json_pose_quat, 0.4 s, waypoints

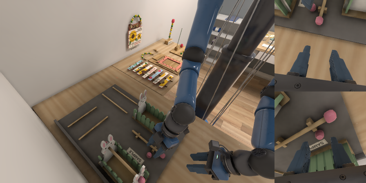R 638 -27 872, 36 -12 -93, 32 95 0, 45. L 574 119 885, 22 -56 -80, -98 -16 -16, 42. Base. Camera 869 56 1438, -53 -47 -70, -70 72 5
{"right": {"position": [0.638, -0.027, 0.872], "rotation": [0.190, 0.162, 0.968, -0.031], "gripper": 0.045}, "left": {"position": [0.574, 0.119, 0.885], "rotation": [0.143, 0.705, -0.634, 0.284], "gripper": 0.042}, "base": [0.000, 0.000, 0.000]}

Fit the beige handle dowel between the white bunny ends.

{"right": {"position": [0.656, -0.034, 0.827], "rotation": [0.190, 0.163, 0.968, -0.031]}}
